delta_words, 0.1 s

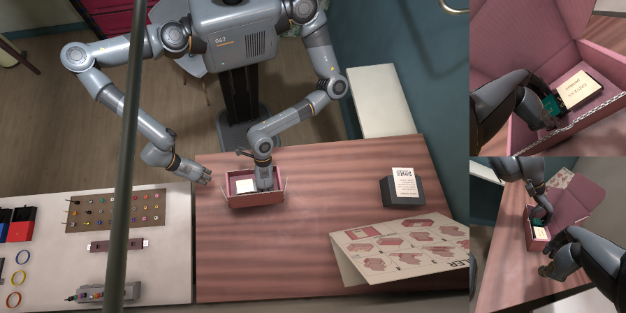R -220 937 282, 13 99 11, 87 -6 -48, 26, tips 17 25 124, 25 68 125, 6 68 125, -14 68 121. L 9 1018 245, 0 100 1, -11 -1 99, 49, tips 17 -8 123, 26 -74 125, 6 -74 124, -15 -72 121. Base. Camera 1858, -9 94 34, 100 10 0

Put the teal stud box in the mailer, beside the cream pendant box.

R right 9 near 2 tipnear 6 ccw 5 close 1t501500500i500500500m500500500r500501500 L up 22 away 1 tipnear 2 open 5t500503500i500497500m500498500r500498500 B500500500
